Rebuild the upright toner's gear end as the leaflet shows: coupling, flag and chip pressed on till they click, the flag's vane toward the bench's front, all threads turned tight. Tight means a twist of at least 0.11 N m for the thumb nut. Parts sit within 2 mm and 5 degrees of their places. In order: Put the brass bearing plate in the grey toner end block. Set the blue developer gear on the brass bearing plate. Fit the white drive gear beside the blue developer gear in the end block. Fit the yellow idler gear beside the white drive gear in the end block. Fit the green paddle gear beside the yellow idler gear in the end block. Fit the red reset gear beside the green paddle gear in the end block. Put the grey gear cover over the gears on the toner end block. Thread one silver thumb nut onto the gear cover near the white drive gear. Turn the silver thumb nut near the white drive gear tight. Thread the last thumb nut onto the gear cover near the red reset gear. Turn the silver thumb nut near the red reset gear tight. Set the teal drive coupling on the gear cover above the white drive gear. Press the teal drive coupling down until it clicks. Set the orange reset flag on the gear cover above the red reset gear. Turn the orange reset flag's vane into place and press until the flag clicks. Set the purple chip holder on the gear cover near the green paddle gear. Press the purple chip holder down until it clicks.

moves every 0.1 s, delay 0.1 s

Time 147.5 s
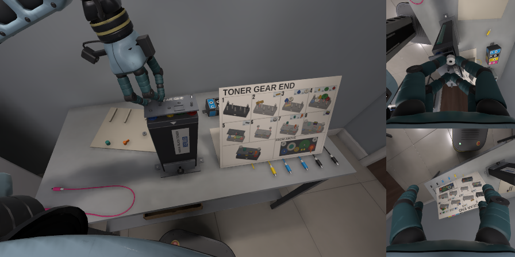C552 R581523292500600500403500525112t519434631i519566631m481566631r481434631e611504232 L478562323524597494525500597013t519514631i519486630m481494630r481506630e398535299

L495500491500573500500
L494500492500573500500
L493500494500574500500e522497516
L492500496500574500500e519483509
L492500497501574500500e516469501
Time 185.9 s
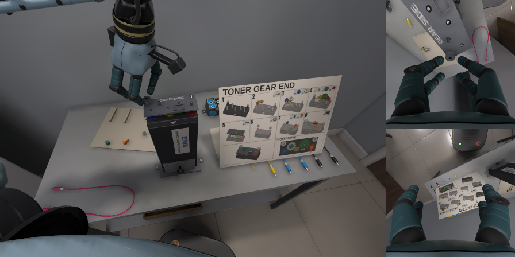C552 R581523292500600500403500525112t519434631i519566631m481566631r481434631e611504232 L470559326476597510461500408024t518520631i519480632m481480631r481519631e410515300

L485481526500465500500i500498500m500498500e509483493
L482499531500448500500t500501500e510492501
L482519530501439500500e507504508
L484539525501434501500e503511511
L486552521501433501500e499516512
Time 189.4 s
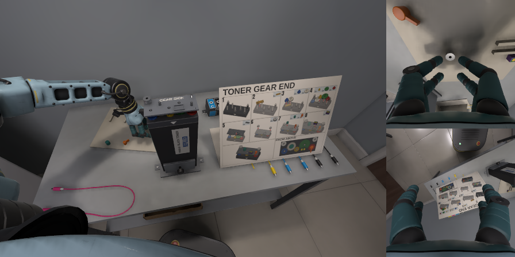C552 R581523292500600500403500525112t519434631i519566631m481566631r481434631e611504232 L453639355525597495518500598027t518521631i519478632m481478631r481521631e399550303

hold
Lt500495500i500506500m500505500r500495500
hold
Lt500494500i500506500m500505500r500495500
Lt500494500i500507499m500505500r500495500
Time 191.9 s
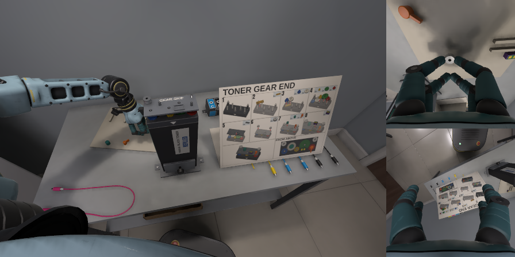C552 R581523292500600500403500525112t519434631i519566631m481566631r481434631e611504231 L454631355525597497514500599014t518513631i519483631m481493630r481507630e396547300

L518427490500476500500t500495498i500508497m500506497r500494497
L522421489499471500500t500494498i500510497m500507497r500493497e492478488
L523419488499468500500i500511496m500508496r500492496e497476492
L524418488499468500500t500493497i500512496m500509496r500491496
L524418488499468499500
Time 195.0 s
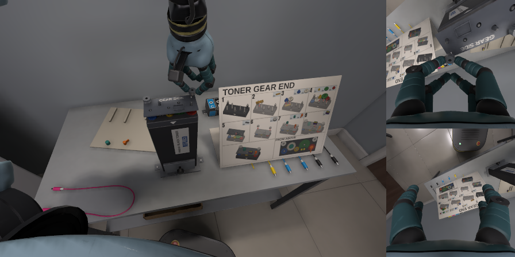C552 R581523292500600500403500525112t519434631i519566631m481566631r481434631e611504232 L502560333507597525404500529014t518514630i519484631m481493630r481507630e423508302

L497504500
L498504500
L499504499
L500503499
L499502499
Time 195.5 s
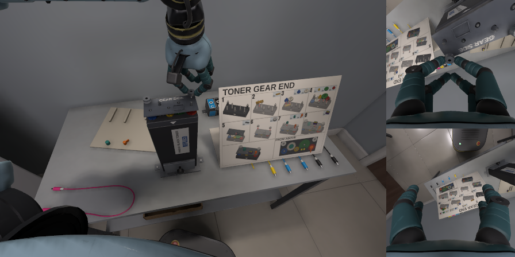C552 R581523292500600500403500525112t519434631i519566631m481566631r481434631e611504232 L501561333507597525404500529014t518513630i519483631m481493630r481507630e422509303

hold
Li500505499
Lt500497499i500507498m500504498r500496498
Lt500496499i500508498m500505498r500495498
L500500499500505500500t500494499i500511497m500508497r500492497
L501500499500514500500t500493498i500512496m500509496r500491496
L503500498500531500500t500492497i500513495m500510495r500490495
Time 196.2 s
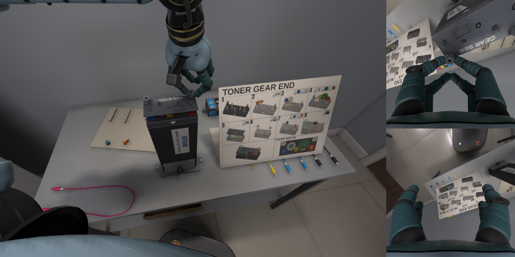C552 R581523292500600500403500525112t519434631i519566631m481566631r481434631e610504232 L501561333508597524406500534013t518513631i519484631m481494630r481506630e422509303

L505501496500550500500
L505501494500564500500m500510495
L505500492500571499500e489523509
L503500491500573499500e494522510
L502500490500574499500e500520511
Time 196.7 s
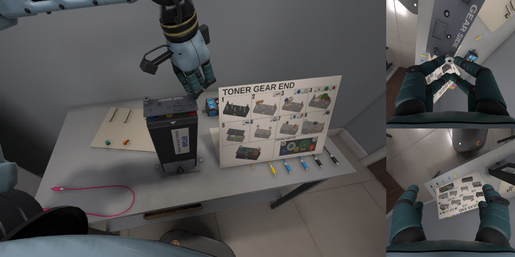C552 R581523292500600500403500525112t519434631i519566631m481566631r481434631e610504232 L504561331523597511456500590013t518512630i519484631m481494630r481506630e418516306

L500501489500574500500e506519513
L497501489500574500500e511517513
L495501490500573500500e515515513
L493500491499573499500e519513513
L491500492499573500500e522511513
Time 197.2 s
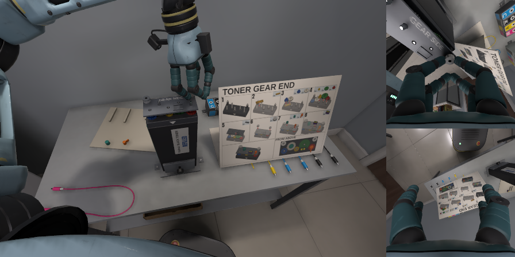C552 R581523292500600500403500525112t519434631i519566631m481566631r481434631e610504232 L503561326519597483567500574013t518513630i519484631m481494630r481506630e422524312

L490500494499574500500e525509512
L489501496500574500500e524505509
L489500498500574500500e522491502
L489500500500573500500e520478495
L489500502500573500500e518468490
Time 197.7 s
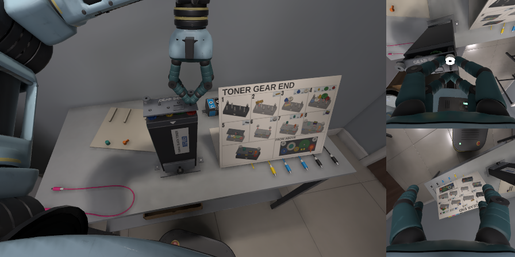C552 R581523292500600500403500525112t519434631i519566631m481566631r481434631e610504232 L499562324493597475596500473013t518513630i519485631m481494630r481506630e432524314

L490500504500573500500e515468487
L491500506500573500500e512471487
L493500508500573500500e508479489
L495500509500573500500e503488493
L497500509500573500500e498490493
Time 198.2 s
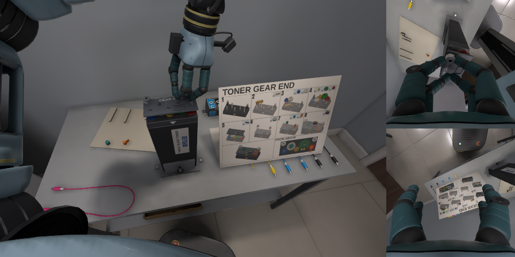C552 R581523292500600500403500525112t519434631i519566631m481566631r481434631e610504232 L496562328475597494521500402013t518513630i519485630m481494630r481506630e436513310

L499500509500573500500e493495496
L501500509500573500500e488500498
L503500508500573500500e484507501
L504500506500565500500e483510502
L503500504501551500500e486509502
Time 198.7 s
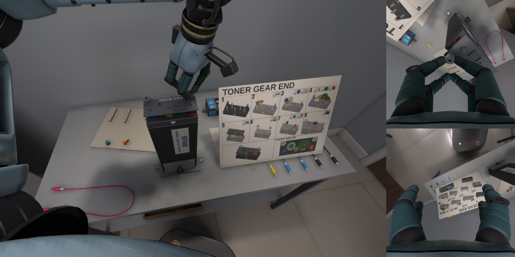C552 R581523292500600500403500525112t519434631i519566631m481566631r481434631e610504232 L497562332482597518431500428013t518513630i519485631m481494630r481506630e432512308

L503500502500533500500t500496499i500506498m500505498r500495498
L502500500500517500500t500501500i500501500m500499500r500499500
L501499499500501500500t500503500i500498500m500498500r500502500
L499498498500487500500t500504500i500496500m500496500r500504500
L497497496500469500500t500506500i500494500m500490500r500511500
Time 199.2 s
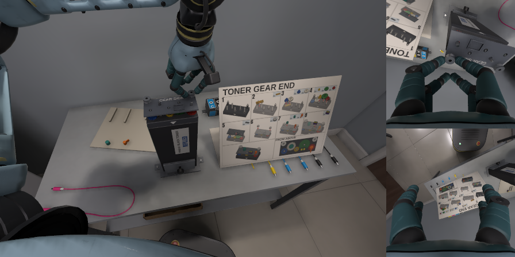C552 R581523292500600500403500525112t519434631i519566631m481566631r481434631e611504232 L498562333489597523410500457017t519515631i519483631m481492630r481507630e429515309

L495497495500449500500t500505500i500496500m500490500r500511500e516490498
L494497493500435500500t500502500i500500501m500492501r500509501e519489497
L495497492500428500500i500502500e518490497
L496498491501426501500m500497501e515492497
L498499490500426501500e511494498
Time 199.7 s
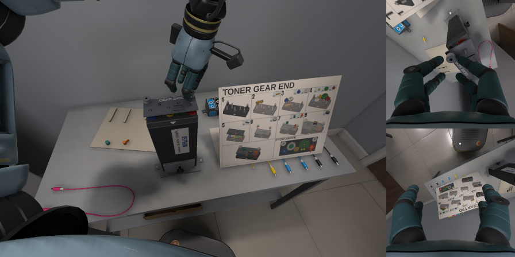C552 R581523292500600500403500525112t519434631i519566631m481566631r481434631e610504232 L496560330476597507469500405024t519520631i519480631m481482631r481519631e434511308

L500500490500425500500m500499500r500501500e506495497
L502499491501426500500e501495496
L504500492501426500500e497495496
L505499493500426500500e492494494
L506500494500425500500e488494493
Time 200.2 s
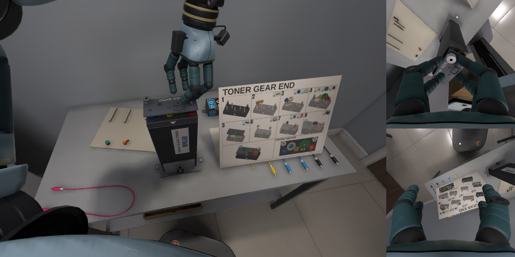C552 R581523292500600500403500525112t519434631i519566631m481566631r481434631e610504232 L497561326482597482572500430023t519520631i519481631m481480631r481520631e437508306

L507499496500425500500e485492490
L507499498500426500500e483491488
L507499500500426500500e482488485
L507499502500426500500e480490485
L507499504500425500500e479494487
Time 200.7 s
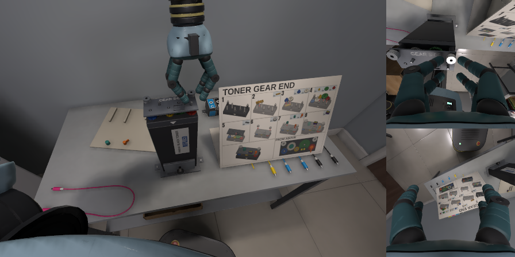C552 R581523292500600500403500525112t519434631i519566631m481566631r481434631e611504232 L501561325508597476594500533023t519520631i519481631m481480631r481520631e431504302

L505499505500426500500e478498489
L504499506500426500500e479502492
L502499507500426500500e483500492
L501499508500425500500e488500493
L499500508501425500500e493498495
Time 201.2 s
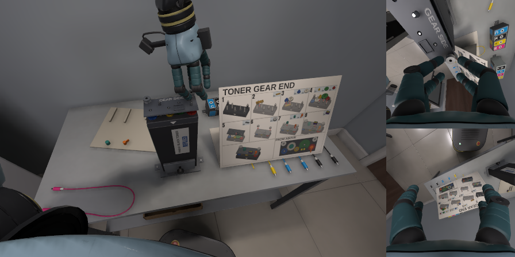C552 R581523292500600500403500525112t519434631i519566631m481566631r481434631e611504232 L504561328525597497512500599023t519520631i519481631m481480631r481520631e422503297

L497500507501425500500e500496495
L495500506500426500500e506495498
L494500505500426499500e513491496
L493500504500433499500e518487494
L494501503501447500500
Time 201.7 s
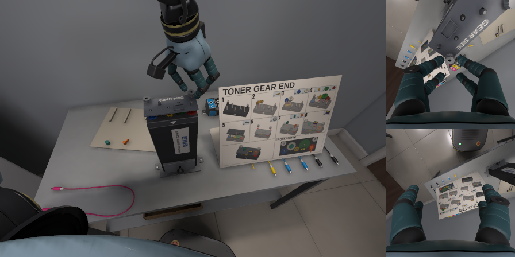C552 R581523292500600500403500525112t519434631i519566631m481566631r481434631e611504232 L502561332514597521417500555023t519520631i519481631m481480631r481520631e422501295

L495502501500466500500t500496500i500505500m500505500r500495500
L497502499500483500500
L499502499t500496500i500505500m500505500
L499501499t500496500i500499500m500504500r500495500
Lt500496501i500499500m500503500
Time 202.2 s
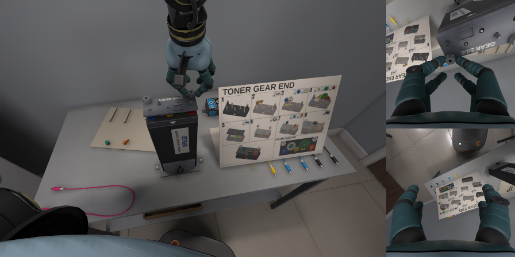C552 R581523292500600500403500525112t519434631i519566631m481566631r481434631e610504232 L501561333505597525402500518016t519516631i519484631m481485631r481515631e427497293

Lt500499499i500506498m500504498r500496498
Lt500497498i500513496m500508497r500493497
Lt500494497i500516494m500511495r500490495
L500500499500505500500t500492497i500517493m500511495r500490495
L500500499500514500500m500508496r500492496
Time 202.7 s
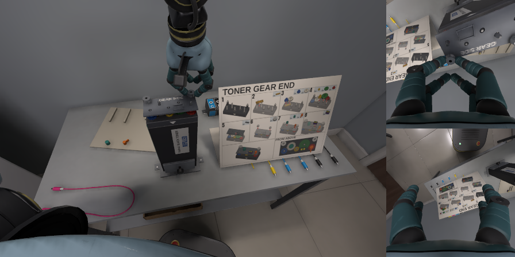C552 R581523292500600500403500525112t519434631i519566631m481566631r481434631e610504232 L501562333505597525402500519013t519514630i519485631m481494628r481507628e427497293

L502500497500531500500t500490496i500517493m500508496r500492496
L504500496500549500500r500492497
L504499495500564500500
L504499493500571499500
L503499492500573499500e486528518
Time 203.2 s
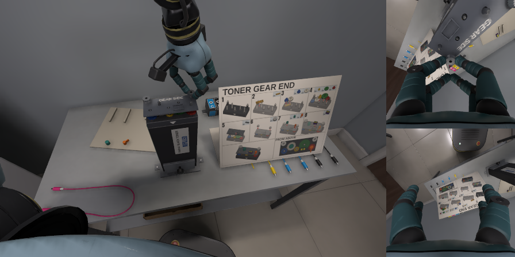C552 R581523292500600500403500525112t519434631i519566631m481566631r481434631e610504232 L503562331520597516438500579013t519514630i519486631m481494628r481506628e420506299

L501500491500573499500
L499500491500573500500
L497500491500573500500
L496499491500573500500
L494499492500573499500e516515516
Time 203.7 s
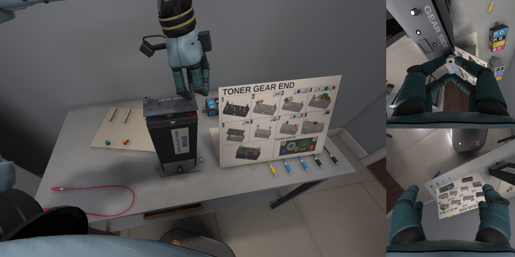C552 R581523292500600500403500525112t519434631i519566631m481566631r481434631e610504232 L504562328524597492531500595012t518514630i519486631m481494628r481506628e418514305

L492500493500573500500e520511515
L491499494500573500500e523509514
L490500496500573500500e525508513
L490500498500573500500
L490500500500573500500
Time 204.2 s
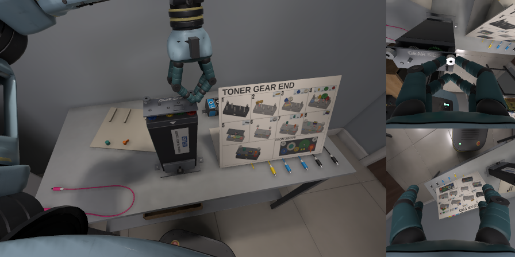C552 R581523292500600500403500525112t519434631i519566631m481566631r481434631e610504232 L501562325505597475599500517012t518515630i519486631m481494628r481506628e426520311

L490499502500573500500e523495503
L491499503500573501500e520481495
L492499505500573500500e516474489
L494499506500573500500e512477489
L495499507500573500500e507481489
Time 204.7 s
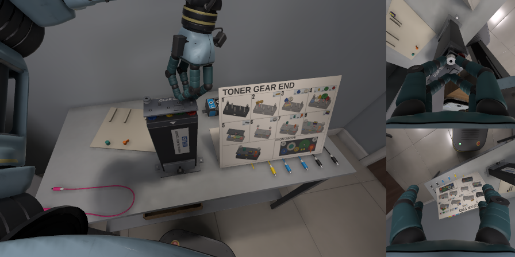C552 R581523292500600500403500525112t519434631i519566631m481566631r481434631e610504232 L496562327478597486552500414012t519515630i519486631m481494628r481506628e436514311

L497499508500573500500e501488493
L499499508500573500500e495496497
L501499508500573500500e490503500
L502499507500573500500e485507502
L503499505500565500500e484509502
